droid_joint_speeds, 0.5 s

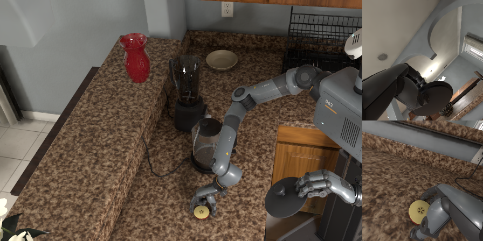R joints 40 48 -56 86 -158 65 -67, 625 -194 14, 27 26 -93, 63 -78 -4, 50, tips 17 1 123, 28 92 125, 6 43 75, -13 40 67. L joints 27 134 -31 124 -93 -39 -149, 518 205 520, 76 -49 -42, -28 34 -90, 14, tips 17 -31 123, 25 -62 124, 6 -62 124, -14 -58 121. Torso joints 822. Camera 1141 713 1540, -33 -65 -69, -86 51 -7

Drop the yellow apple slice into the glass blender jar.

[0.00, 0.00, -0.01, 0.01, -0.03, 0.01, 0.02, 0.61, 0.000, 0.021, 0.000, -0.002, -0.016, 0.001, 0.000, -0.001, -0.006, 0.000, 0.000, -0.007, 0.00, 0.01, -0.01, 0.00, 0.00, 0.00, 0.00, 1.00, 0.000, 0.000, 0.000, 0.000, 0.000, 0.000, 0.000, 0.000, 0.000, 0.000, 0.000, 0.000, 0.000]
